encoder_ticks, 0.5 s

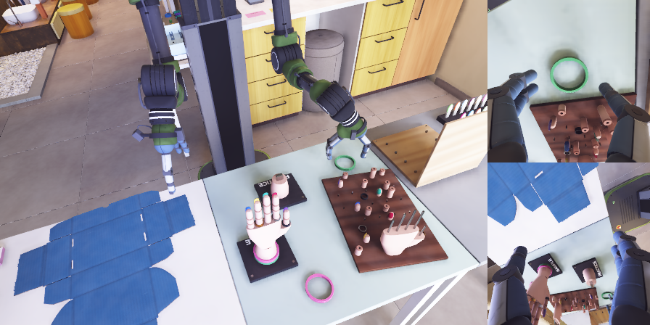R joints 3 14 115 -11 -91 -167, 564 -269 225, 0 0 -100, -94 35 0, 126, tips 0 -75 146, 12 74 147, -12 74 147. L joints 0 8 92 -36 -82 -116, 547 284 48, 0 0 -100, 42 91 0, 94, tips 0 56 146, 12 -55 147, -12 -55 147. Torso joints 673. Base. Camera 1171 -213 792, -69 15 -71, 30 95 -10
2084,2209,3361,1922,1013,148,126,0,-75,146,12,74,147,-12,74,147,2047,2142,3093,1637,1111,731,94,0,56,146,12,-55,147,-12,-55,147,673,0,0,2048

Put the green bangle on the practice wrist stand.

2084,2209,3361,1922,1013,148,126,0,-75,146,12,74,147,-12,74,147,2047,2141,3034,1631,1159,767,80,0,49,146,12,-47,147,-12,-47,147,673,0,0,2048
